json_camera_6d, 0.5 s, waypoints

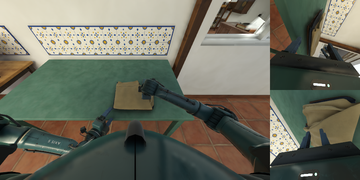R 62 2 609, -2 6 100, -2 100 -6, 31. L -149 151 558, 36 -51 78, 10 -81 -58, 89. Base. Head 0 48. Camera 1382, 0 -67 -74
{"right": {"position": [0.062, 0.002, 0.609], "rotation": [1.000, 0.019, 0.015, -0.018, 0.998, -0.063], "gripper": 0.031}, "left": {"position": [-0.149, 0.151, 0.558], "rotation": [-0.928, -0.285, 0.240, 0.100, -0.811, -0.576], "gripper": 0.089}, "base": [0.000, 0.000, 0.000], "head": [0.002, 0.838]}

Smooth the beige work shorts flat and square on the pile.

{"right": {"position": [0.075, -0.016, 0.619], "rotation": [1.000, 0.020, 0.012, -0.017, 0.977, -0.210], "gripper": 0.031}, "left": {"position": [-0.152, 0.169, 0.557], "rotation": [-0.881, -0.359, 0.308, 0.117, -0.797, -0.592], "gripper": 0.099}, "base": [0.000, 0.000, 0.000], "head": [0.002, 0.838]}
